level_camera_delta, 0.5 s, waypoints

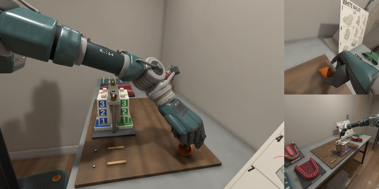R 144 262 358, 20 96 20, 72 0 -69, 33, tips 15 14 125, 15 80 125, 6 43 73, -10 40 64, -21 39 58. Camera 1151, 2 34 94, 100 -5 0

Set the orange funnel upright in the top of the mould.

R492507494524499478501t500500500i500500500m500500501r500500502l500500501
